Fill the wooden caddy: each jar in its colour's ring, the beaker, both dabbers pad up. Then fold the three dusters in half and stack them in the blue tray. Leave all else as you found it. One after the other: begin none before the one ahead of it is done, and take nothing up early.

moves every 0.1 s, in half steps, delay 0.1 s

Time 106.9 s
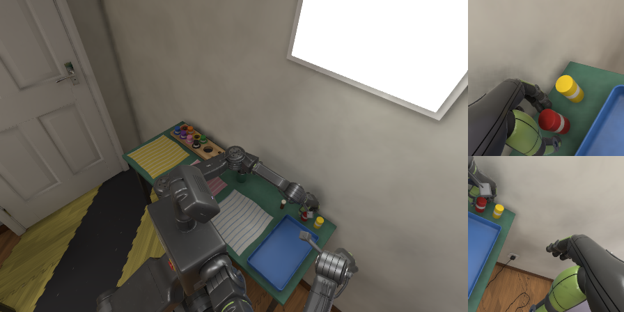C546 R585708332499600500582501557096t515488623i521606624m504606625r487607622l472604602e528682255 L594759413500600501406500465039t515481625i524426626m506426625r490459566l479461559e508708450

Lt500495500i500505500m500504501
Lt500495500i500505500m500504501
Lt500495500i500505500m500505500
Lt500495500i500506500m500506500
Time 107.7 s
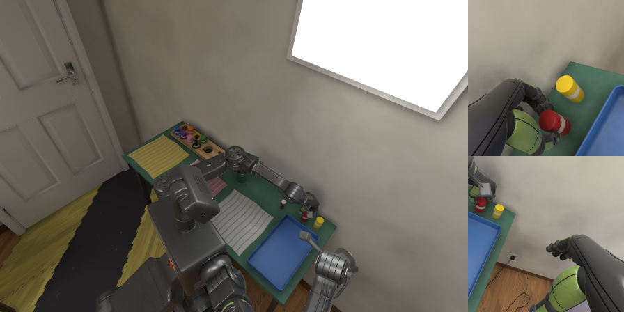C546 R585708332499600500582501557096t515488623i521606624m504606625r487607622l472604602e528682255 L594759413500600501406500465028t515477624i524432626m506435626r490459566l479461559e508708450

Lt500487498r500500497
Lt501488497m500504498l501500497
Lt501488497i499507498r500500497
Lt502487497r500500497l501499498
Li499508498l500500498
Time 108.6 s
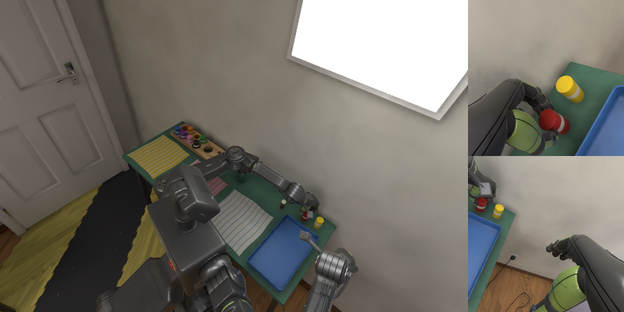C546 R585708332499600500582501557096t515488623i521606624m504606625r487607622l472604602e528682255 L594757413500600501406500465026t515474624i524432625m506434625r490459558l479460553e508707450

L497456501r500499498
L497446501r499499499l500499499
L497434501i499509498r499499499l500499499
L493426506500498500500r500499499
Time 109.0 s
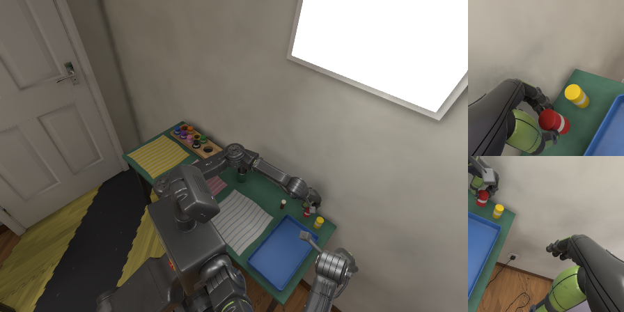C546 R585708332499600500582501557096t515488623i521606624m504606625r487607622l472604602e528682255 L594746413500600501406501465026t515474624i524432625m506434625r490458557l478459551e508701449

L484422513500496500500
L466438529500488500500
L442468549498480499500t502485496m500506498r500499499
L427490565498474499500t502484496i498510498
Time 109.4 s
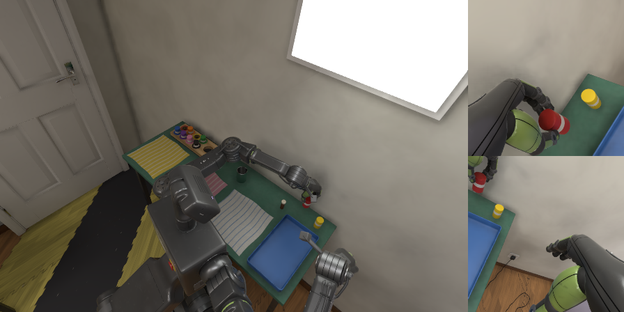C546 R585708332499600500582501557096t515488623i521606624m504606625r487607622l472604602e528682255 L587734419500600501410501457026t515474624i524432625m506434625r490458556l478459551e502694454

L424498568500474500500
L424500566499474502500
L424500566499474502500
L422498567499472502500
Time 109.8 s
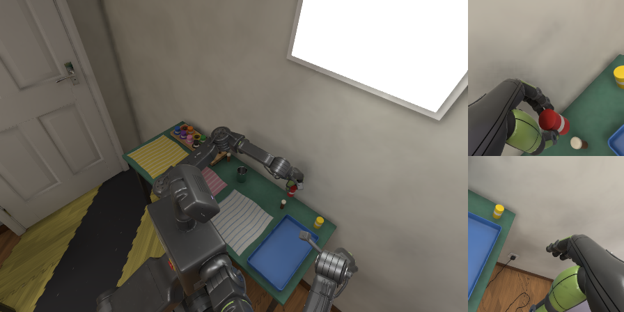C546 R585708332499600500582501557096t515488623i521606624m504606625r487607622l472604602e528682255 L571734434500600500420501440025t515474624i524433626m506434625r490457556l478459551e490693467

L422498567500472500500
L424500568500474500500
L424500568499474502500
L424500568499472502500
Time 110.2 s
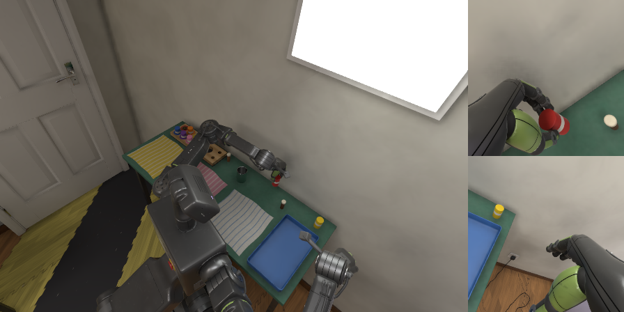C546 R585708332499600500582501557096t515488623i521606624m504606625r487607622l472604602e528682255 L554734448501600500434501425025t515474624i524433626m506434625r490457556l478459551e477693477

L424500566499472502500
L423500565499474502500
L423498565500474500500
L424498566500474500500
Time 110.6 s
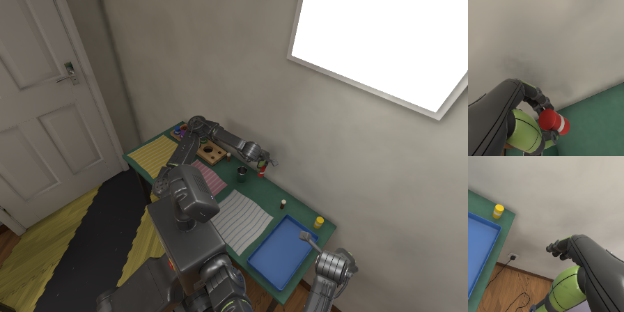C546 R585708332499600500582501557096t515488623i521606624m504606625r487607622l472604602e528682255 L536734464501600500453500412025t515474624i524433626m506434625r490457556l478459551e462694484

L424498566499474502500
L424500568501474503500
L426500568502478501500
L427498569500482500500
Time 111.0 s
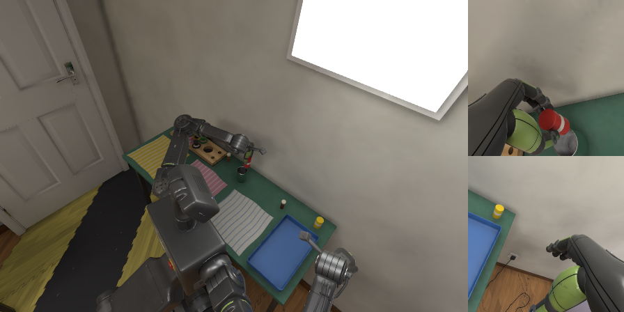C546 R585708332499600500582501557096t515488623i521606624m504606625r487607622l472604602e528682255 L519734479501600500469501405025t515474624i524433626m506434625r490457556l478459551e445697488

L427498569499486502500
L428498567499488502500
L428500567500486500500
L429500570500486500500
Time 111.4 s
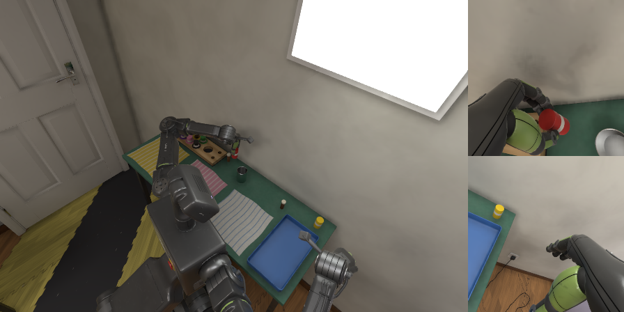C546 R584708332499600500582501557096t515488623i521606624m504606625r487607622l472604602e528682255 L505734492501600500478500402025t515474624i524433626m506434625r490457556l478459551e428703489

L429498570500486500500
L430498568502486501500
L428500567502486501500
L428500567500486500500
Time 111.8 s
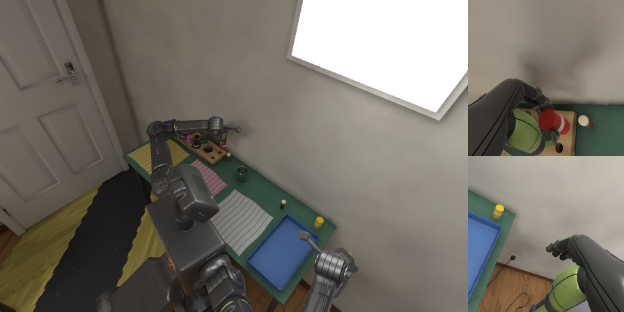C546 R584708332499600500582501557096t515488623i521606624m504606625r487607622l472604602e528682255 L490734507501600500488500401025t515474624i524433626m506434625r490457556l478459551e413709486

L430500568500486500500
L429498570501488503500
L429498570501488503500
L430498568500486500500
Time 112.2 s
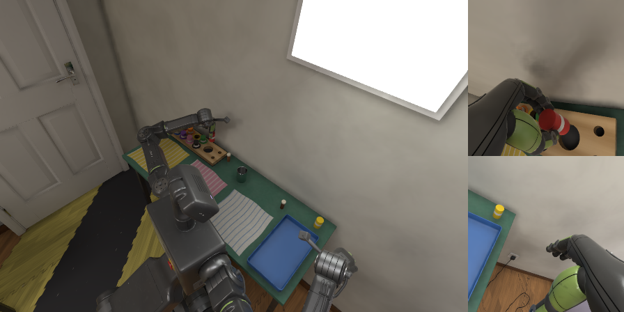C546 R584708332499600500582501557096t515488623i521606624m504606625r487607622l472604602e528682255 L474734522500600500498500400025t515474624i524433626m506434625r490457556l478459551e403713482

L431500566500486500500
L430500568502490501500
L430500568502494501500
L431498571
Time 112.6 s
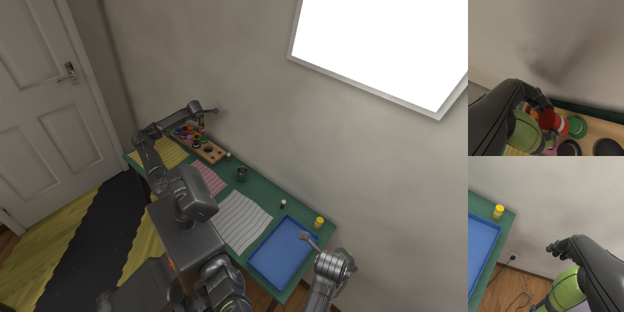C546 R584708332500600500582501557096t515488623i521606624m504606625r487607622l472604602e528682255 L458734537500600500506500400025t515474624i524433626m506434625r490457556l478459551e397716479

L432498569m499505499
L432498569503500499500
L432498569
L434500568
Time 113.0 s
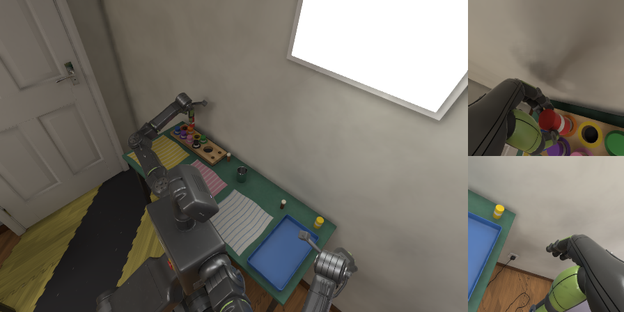C546 R584708332500600500582501557096t515488623i521606624m504606625r487607622l472604602e528682255 L440734555501600500506500400025t515474624i524432626m505434625r490457556l478459551e395717478

L441502562
L456514549
L475536529
L491546511e488512493
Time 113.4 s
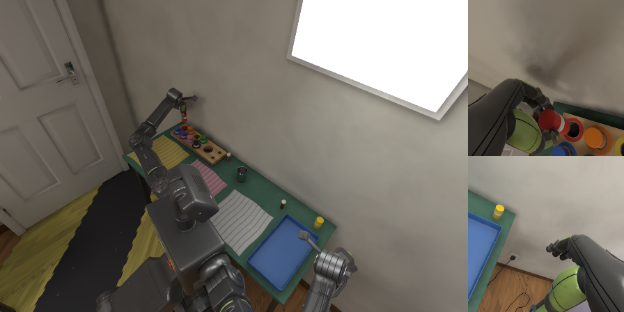C546 R584708332500600500582501557096t515488623i521606624m504606625r487607622l472604602e528682255 L432739563501600500506500400025t515474624i524432626m505434625r490457556l478459551e395717478

L499544502e488514493
Re500502500 L504532500501500498500e492510494
L504522500
L504512500
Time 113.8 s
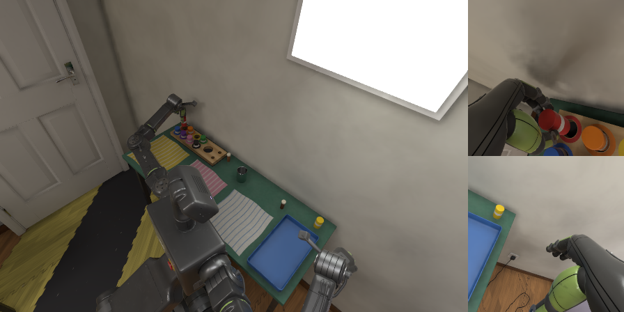C546 R584708332500600500582501557096t515488623i521606624m504606625r487607622l472604602e528683256 L432746564502600501506501400025t515474624i524432626m505434625r490457556l478459551e393719476

hold
hold
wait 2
L503498499i499511496
L505498498
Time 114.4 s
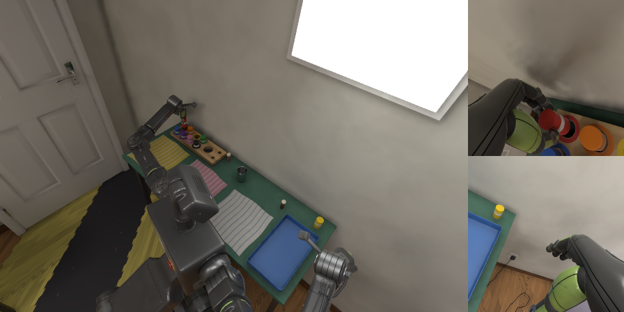C546 R584708332500600500582501557096t515488623i521606624m504606625r487607622l472604602e528683256 L432747564502600501506501400025t515474624i524433626m505434625r490457556l478459551e393719476

hold
hold
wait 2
L503502499501500503500
L503504499500500504500
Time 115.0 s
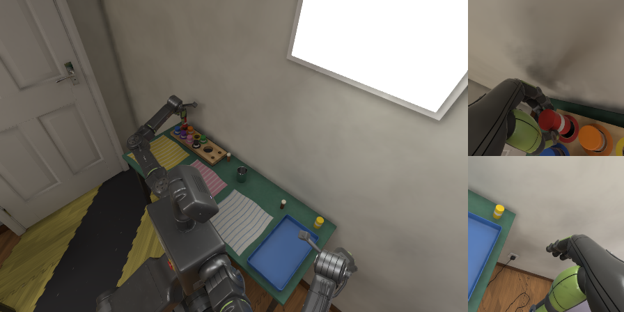C546 R584708332500600500582501557096t515488623i521606624m504606625r487607622l472604602e528683256 L432747564501600501506501400025t515474624i524433625m505435625r490457556l478459551e393719476

L503504499500500504500
L503504499
L503504499501500503500
L501506498502500505500
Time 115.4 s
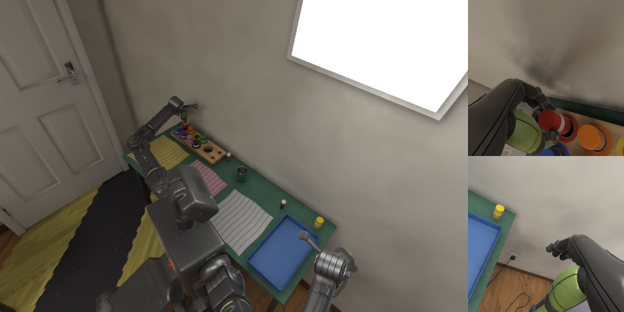C546 R584708332500600500582501557096t515488623i521606624m504606625r487607622l472604602e528683256 L432749563499600501506501400025t515474624i524433625m505435625r490457556l478459551e393719476

L503506497
L503508499
L503508499
L503508499
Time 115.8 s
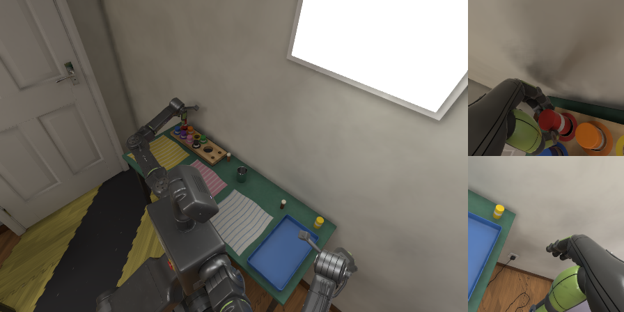C546 R584708332500600500582501557096t515488623i521606624m504606625r487607622l472604602e528683256 L432751563497600502506502400025t515474624i524433625m505435625r490457556l478459551e392719476

L503508499
L503508499
L503508499
L502508501
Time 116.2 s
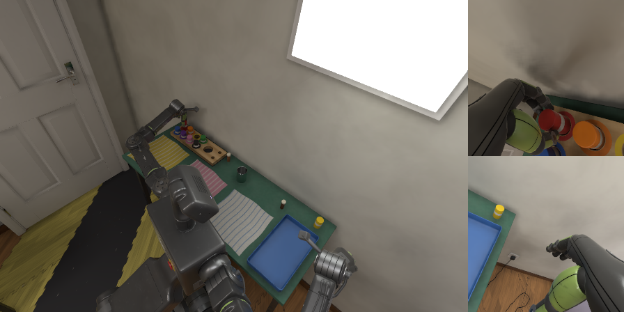C546 R584708332500600500582501557096t515488623i521606624m504606625r487607622l472604602e528683256 L432753563497600502506502400025t515474624i524433625m505435625r490457556l478459551e392719476

L502508501
L503508499
L503508499
L503508499
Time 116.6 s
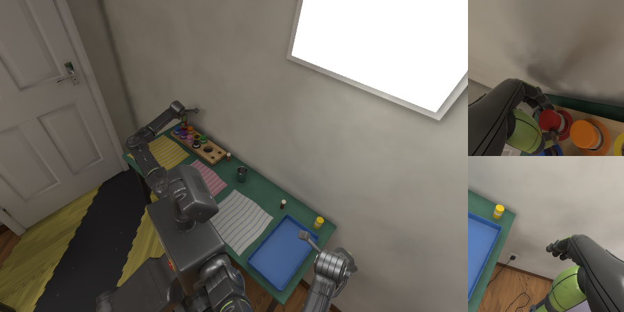C546 R584708332500600500582501557096t515488623i521606624m504606625r487607622l472604602e528683256 L432755563497600502506502400025t515474624i524433625m505435625r490457556l478459551e392719475

L503508499
L502506501
L500504500
L501506498
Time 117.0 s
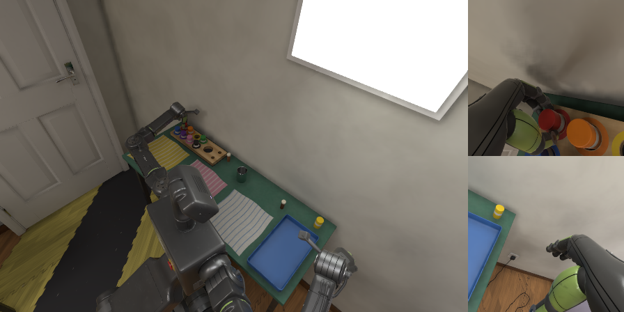C546 R584708332500600500582501557096t515488623i521606624m504606625r487607622l472604602e528683256 L432757563497600502506502400025t515474624i524433625m505435625r490457556l478459551e392720475

hold
L502498501
hold
hold
